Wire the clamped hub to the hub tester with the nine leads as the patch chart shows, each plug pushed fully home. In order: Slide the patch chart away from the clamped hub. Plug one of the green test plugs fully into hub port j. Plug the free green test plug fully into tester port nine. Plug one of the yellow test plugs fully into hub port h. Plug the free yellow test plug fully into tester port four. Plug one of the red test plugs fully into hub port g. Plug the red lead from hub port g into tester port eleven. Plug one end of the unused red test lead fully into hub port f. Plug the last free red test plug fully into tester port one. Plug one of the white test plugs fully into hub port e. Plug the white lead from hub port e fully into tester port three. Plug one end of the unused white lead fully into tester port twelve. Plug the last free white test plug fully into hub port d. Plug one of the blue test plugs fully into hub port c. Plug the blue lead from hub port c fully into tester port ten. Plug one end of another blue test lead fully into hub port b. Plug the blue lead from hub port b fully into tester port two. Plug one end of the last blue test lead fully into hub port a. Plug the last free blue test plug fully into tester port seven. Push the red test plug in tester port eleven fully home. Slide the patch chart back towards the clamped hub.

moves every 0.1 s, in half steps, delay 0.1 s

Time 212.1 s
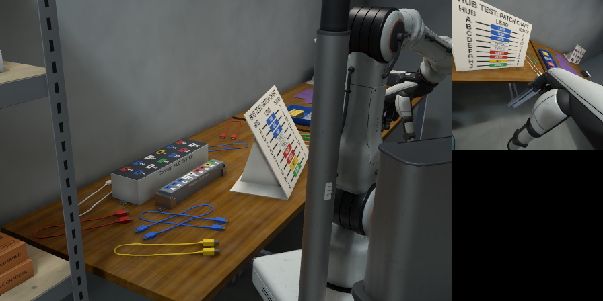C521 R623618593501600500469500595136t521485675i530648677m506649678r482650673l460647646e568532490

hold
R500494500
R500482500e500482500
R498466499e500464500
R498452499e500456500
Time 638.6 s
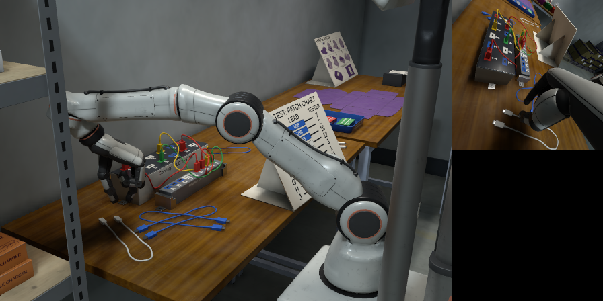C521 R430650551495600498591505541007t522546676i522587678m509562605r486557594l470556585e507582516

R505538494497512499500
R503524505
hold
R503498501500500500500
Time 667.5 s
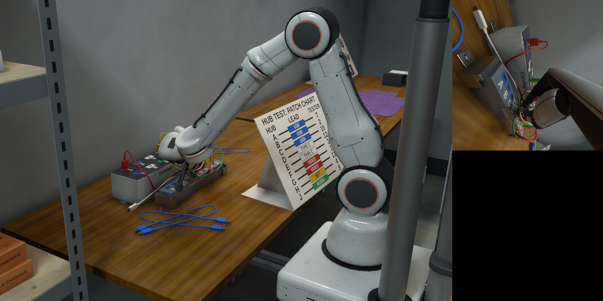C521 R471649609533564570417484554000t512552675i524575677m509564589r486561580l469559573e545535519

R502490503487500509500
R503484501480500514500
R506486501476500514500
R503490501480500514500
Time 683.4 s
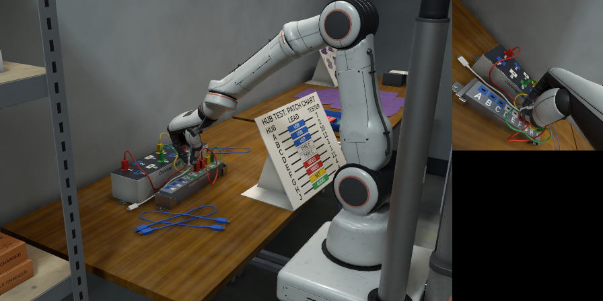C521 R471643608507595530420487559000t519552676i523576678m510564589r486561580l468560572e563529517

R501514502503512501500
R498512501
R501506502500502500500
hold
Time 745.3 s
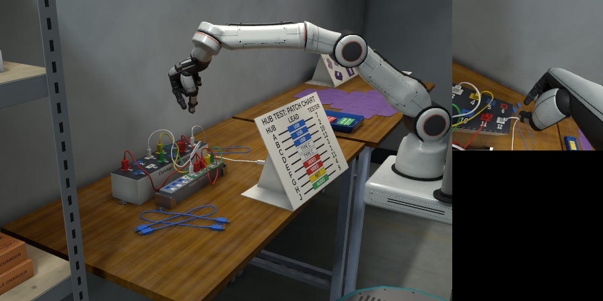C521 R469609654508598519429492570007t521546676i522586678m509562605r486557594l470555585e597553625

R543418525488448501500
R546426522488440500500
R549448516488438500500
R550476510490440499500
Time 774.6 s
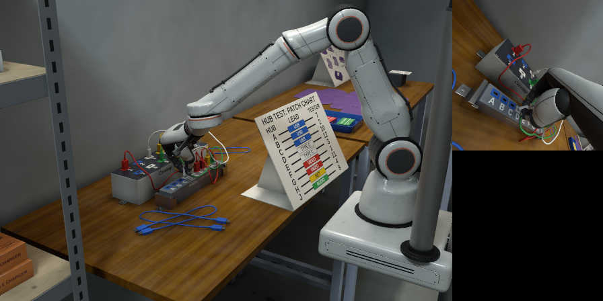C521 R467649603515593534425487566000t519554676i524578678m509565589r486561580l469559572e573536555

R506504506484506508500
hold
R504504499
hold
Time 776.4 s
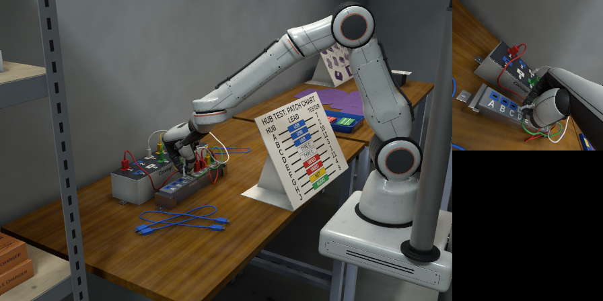C521 R467650603510595529428487568000t517556675i523578678m509564589r486561580l469559572e574535556

R508520497
R509522496t509533486
R509524496500500500500
R508522497
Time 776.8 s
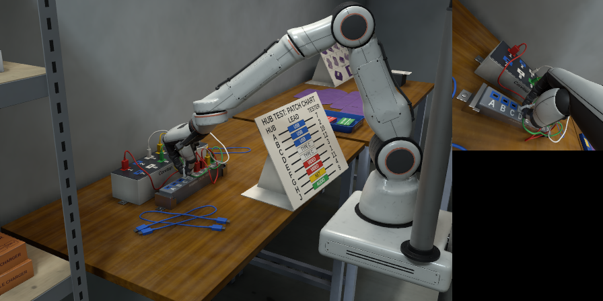C521 R468651602510595529428486568000t517556675i524578678m509564589r486561580l469559572e574535556

hold
hold
R508514497t508527489i505468485
R506508498t508523491i505471487
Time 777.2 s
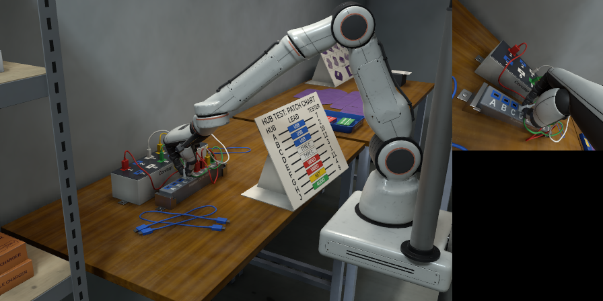C521 R468651602509595530428485568000t517557675i524578678m509564589r486561580l469559572e574535556

R506502498t507520493i504474489
R506496498t507519494i504476491
R506496498t506518494i503478491
Rt504516494i500479491
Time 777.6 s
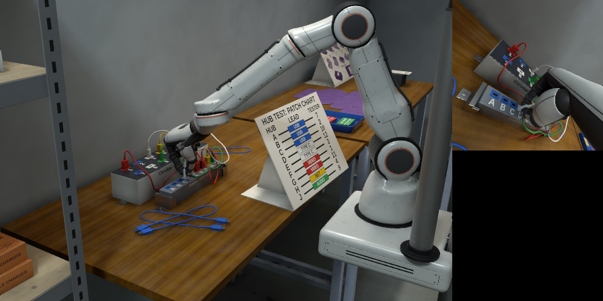C521 R468650602509595529428486568000t519556675i525579679m509564589r486561580l469559572e575535556

Ri501479492
Rt505515495i503480492
R503498501500500500500i503480493
hold
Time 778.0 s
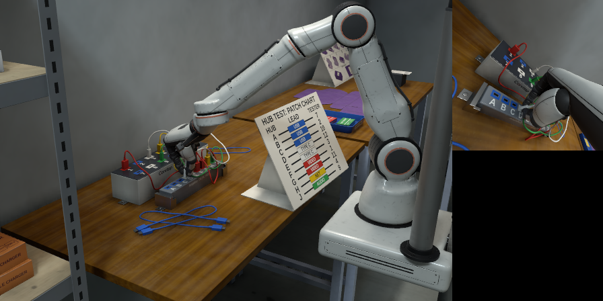C521 R468650602509595530428486568000t518555675i524579678m509564589r486561580l469559572e575535556

hold
hold
R503498501
hold
hold
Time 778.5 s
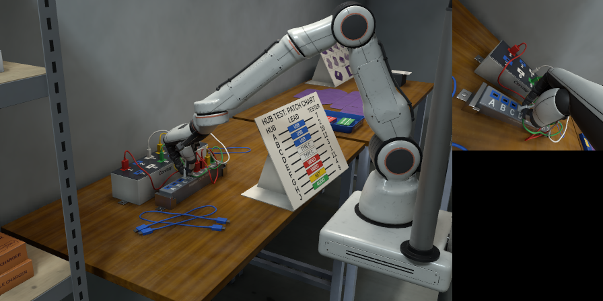C521 R468650603509595530428486568000t518554676i524578679m509564589r486561580l469559572e575535556

hold
R503498501
hold
hold
hold
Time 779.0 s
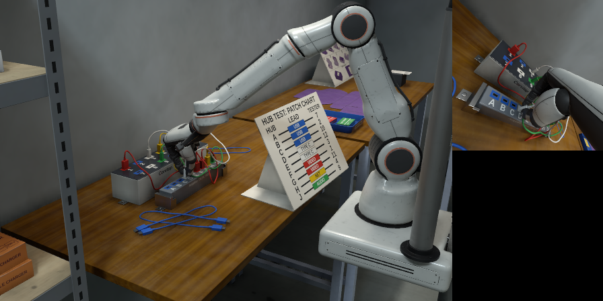C521 R468650603510595530428486568000t518554676i524578679m509564589r486561580l469559572e575535556

hold
R504498499t502509497i501490496
R505498497t500501500i500499500
R507498496t500499500i500501500
Rt500498500i500501500
Rt501498500i500501499
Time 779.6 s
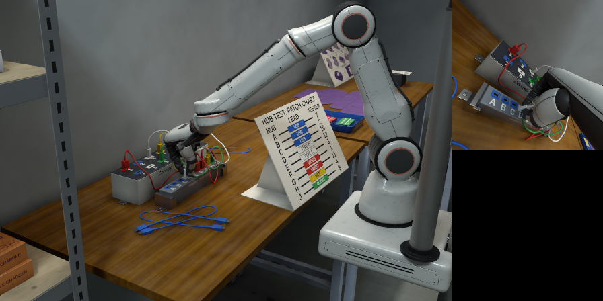C521 R468650602509595530428486568000t517553676i524581679m509564589r486561580l469559572e575534556

Rt500497500i500501499
Rt502494500i499506499m500500503r500498503l500499502
Ri498507499m500498510r500499505l501497508
Rt503497501i498505500m500500508r500496507l501498505
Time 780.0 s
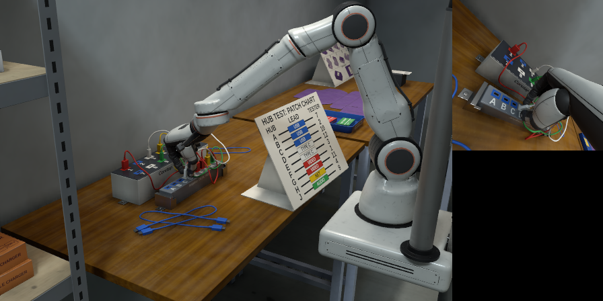C521 R468650602510595529428486568005t519548676i523586678m509563593r486559583l469558575e575534556

Rt502499501i499501500m500497507r500498508l502497505
Rm500498506r500500505l501498504
Ri500498500r500501505l501498504
Rr500500503
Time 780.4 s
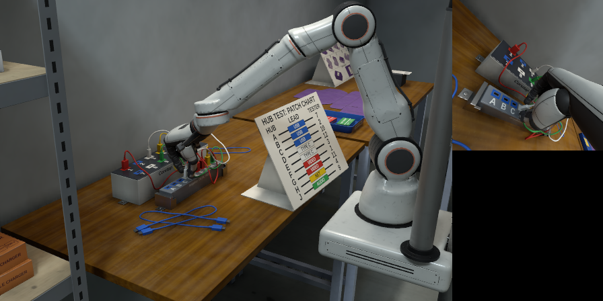C521 R468650602510595529428486568006t521547677i522587678m509560602r486558590l470554582e575534556

Rm500501502r500500503l501500502
Rr500499502l500501502
R503496501m499501502
R500490500m499501502
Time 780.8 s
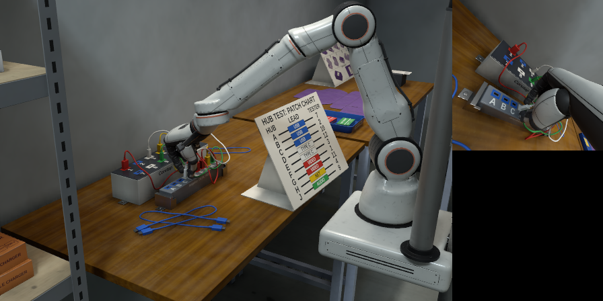C521 R468650602510595530428486568006t521547677i522587678m509561604r486557594l470555584e575534556

R499482498
R497476495m500501501
R496468493
R493456490
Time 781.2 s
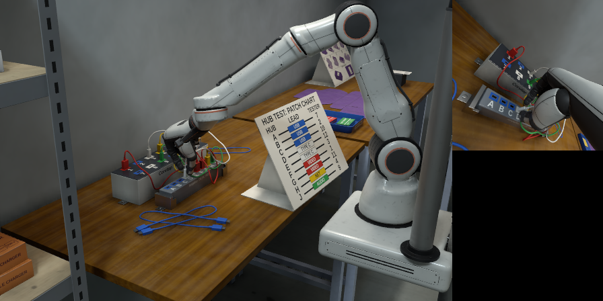C521 R467645601510595530428486568006t521547677i522587678m509562606r486557594l470555584e577534555

R493440490
R495426492
R496416493
R497416495
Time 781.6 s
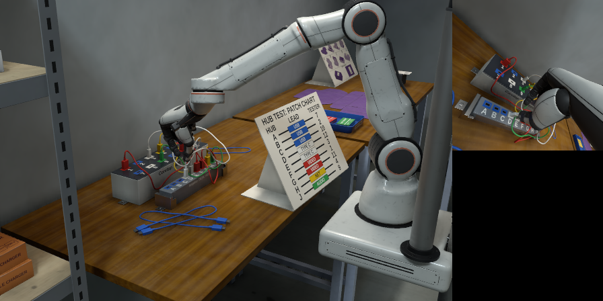C521 R465630599509595530428486568006t521547677i522586678m509562606r486557594l470555584e582532554

R498428497
R499448498
R500476500
hold
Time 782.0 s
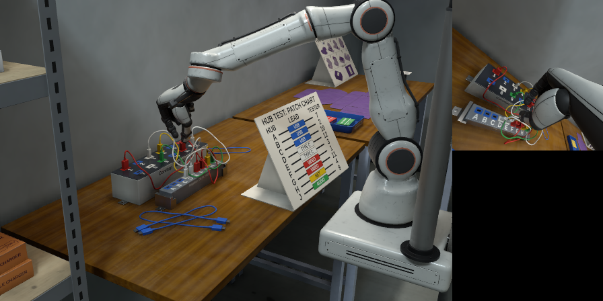C521 R465619598509595530428486568006t521547677i522586678m509562606r486557594l470555584e585531554

hold
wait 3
R502500499
hold
hold
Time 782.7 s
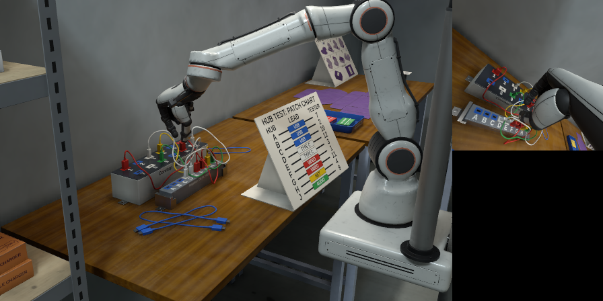C521 R464620598510595530428486568006t521547677i522586678m509562606r486557594l470555584e584531554

hold
R494510480486504504500t501497500i500503500
R486528457472506509500
R479544435464510511500i499503500
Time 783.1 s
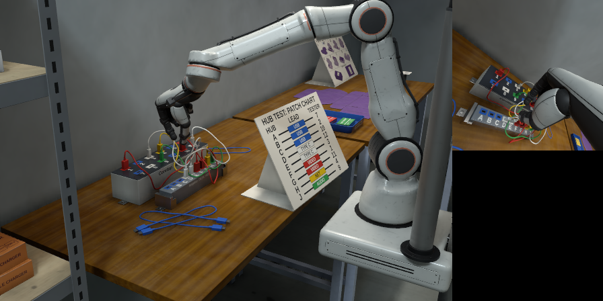C521 R462623593507598520430491571009t521545677i522588678m509562606r486557594l470555584e583531554

R472554418466514513500
R467562407476518511500
R467564402487522506500
R467564399491520501500
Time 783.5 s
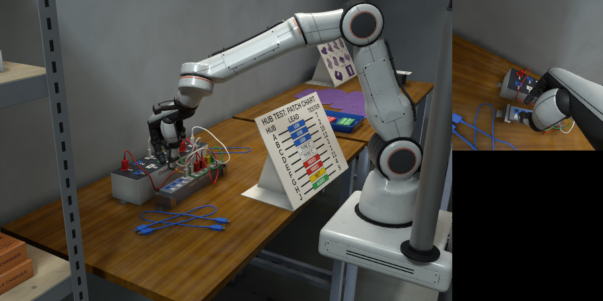C521 R455636573502600501440500580011t522544677i522589678m509562606r486557594l470555584e574535551

R466562405493516500500
R468562415492512498500
R472560432492508498500
R482548462i501501500
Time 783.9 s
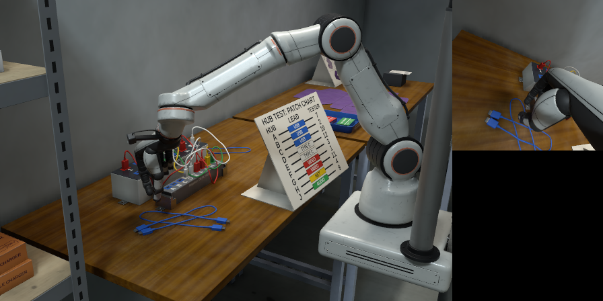C521 R447650554503600496449505586011t522544677i522589678m509562606r486557594l470555584e561542545

R490534485m499500500
R498516497498500501500
hold
hold
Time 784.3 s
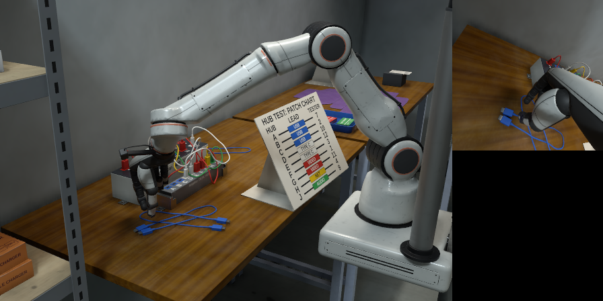C521 R446655551503600495449506586011t522544677i523589678m508562606r486557594l470555584e558545543

hold
hold
hold
R498506482509506506500
R493516464518512510500
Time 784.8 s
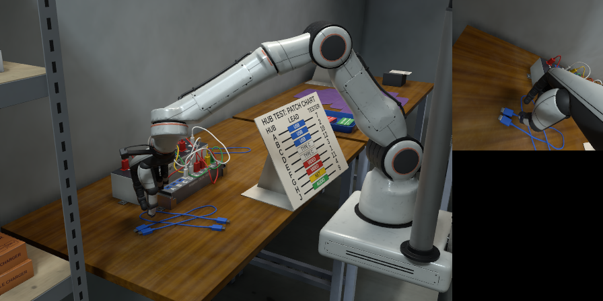C521 R446655551502600496450505586011t522544677i523589678m508562606r486557594l470555584e557545542

R493520459518512510500
R495520470514510507500
R499516484508506504500
R503510493m499500499
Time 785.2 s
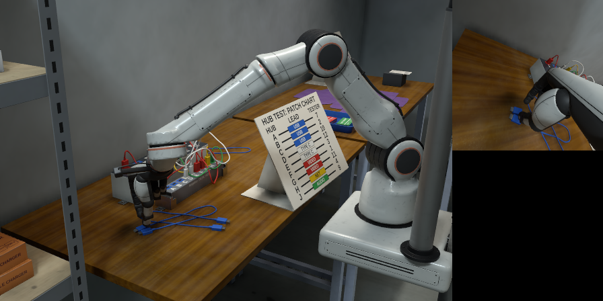C521 R443660544496600508457492590011t522544677i523589678m508562606r486557594l470555584e553550536

R509504496
R512502492i501500500
R512502490t499498500m499499500
R512502490
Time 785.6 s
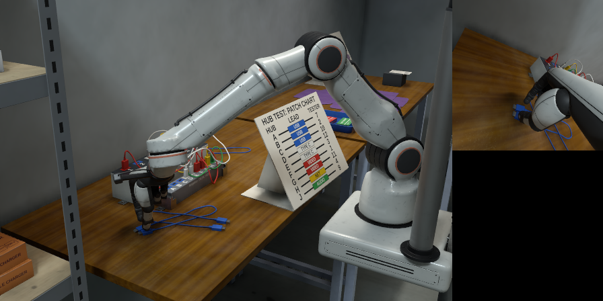C521 R444661543496600508458491590009t522546676i524589678m507563606r486557594l470555584e553550535

R514500488t499496501i501501500
R512498490
R508490495t499500500i500501500
R504488499t500501500m499500500
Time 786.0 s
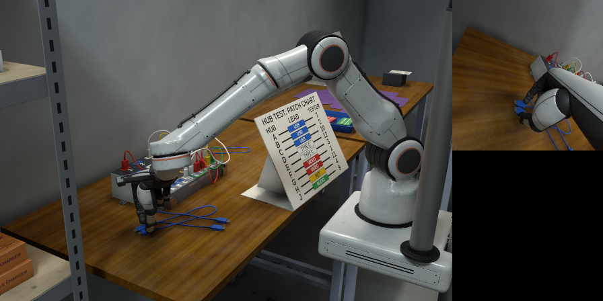C521 R447661540496600508457491590012t521542677i525589678m507562606r486557594l470555584e554549535

R503490501
hold
hold
R492500517496500498500i500501500m499500499
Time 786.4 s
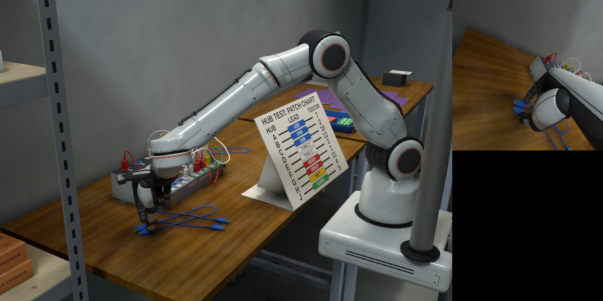C521 R447660540496600508457491590011t521543677i525589678m506562606r486557594l470555584e555549535

R483502533489500495500i501501500
R476504540486500493500m499500500
R480504535487500494500m499500500
R490508521i500501500m499499500
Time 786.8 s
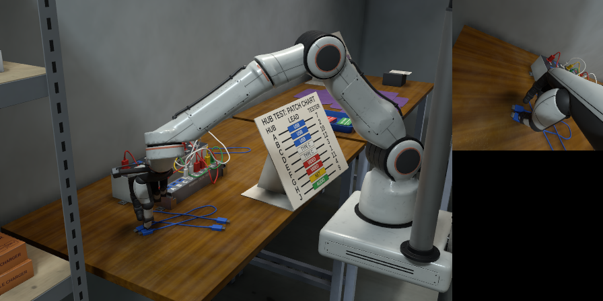C521 R443661546500600500457500590011t521543677i526589678m505562606r486557594l470555584e551550539

R500510507m498499500
Ri501501501
R503502501
Ri501501500m498500499
